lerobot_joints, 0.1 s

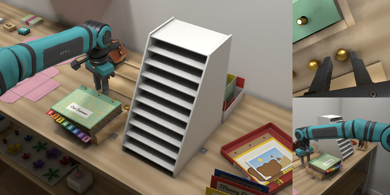R joints 3 27 77 0 76 18, 916 -37 34, 0 0 -100, 36 93 0, 33. Base. Camera -3 -709 884, 69 37 -62, 46 -89 -2
{"j1.pos": 2.5, "j2.pos": 26.9, "j3.pos": 76.9, "j4.pos": 0.2, "j5.pos": 76.2, "j6.pos": 18.5, "grip.pos": 30, "forward.pos": 0.0, "left.pos": 0.0, "turn_left.pos": 0.0}

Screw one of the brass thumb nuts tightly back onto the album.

{"j1.pos": 2.5, "j2.pos": 27.2, "j3.pos": 78.4, "j4.pos": 0.2, "j5.pos": 74.2, "j6.pos": 18.5, "grip.pos": 30, "forward.pos": -0.1, "left.pos": 0.0, "turn_left.pos": 0.0}
